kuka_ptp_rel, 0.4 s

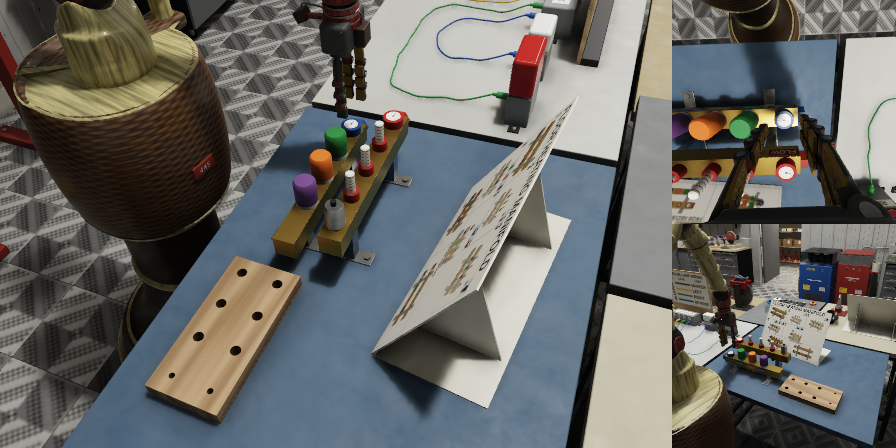R joints -26 4 40 105 1 30 16, 436 204 149, 0 1 -100, -18 98 1, 52. Torso joints 278. Base. Camera 1002 -612 859, -42 54 -73, 84 54 -8

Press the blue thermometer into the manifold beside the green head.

PTP_REL {A1 -2.01, A2 -11.01, A3 -3.26, A4 8.02, A5 -0.11, A6 6.29, A7 2.13}
